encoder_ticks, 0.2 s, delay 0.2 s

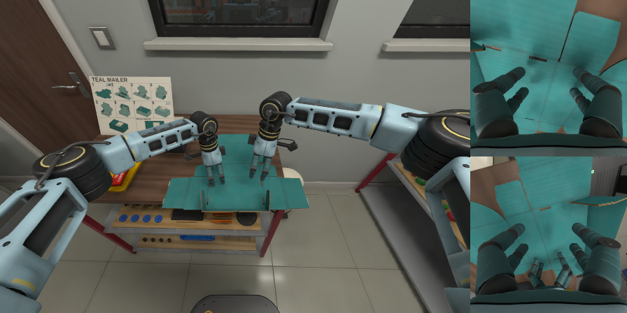R joints 99 27 -104 84 -76 78 67, 512 -81 852, -4 10 -99, -98 21 6, 69, tips 19 -43 131, 19 43 131, -19 43 131, -19 -43 131. L joints 80 21 -90 70 -90 82 60, 535 72 778, -8 -10 -99, 97 20 -10, 69, tips 19 43 130, 19 -42 129, -19 -41 129, -19 44 129. Torso joints 591. Base. Head 0 46. Camera 136 0 1292, 69 0 -72, 0 -100 0
3175,2356,870,3008,1187,2936,2810,69,19,-43,131,19,43,131,-19,43,131,-19,-43,131,2963,2283,1025,2841,1026,2984,2735,69,19,43,130,19,-42,129,-19,-41,129,-19,44,129,591,0,0,2048,2049,2570

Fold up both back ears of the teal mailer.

3094,2383,933,2797,1344,2945,2870,70,19,-43,131,19,44,131,-19,43,131,-19,-43,131,2934,2345,1126,2743,1182,3004,2866,70,19,43,130,19,-43,129,-19,-43,130,-19,43,129,591,0,0,2048,2050,2571
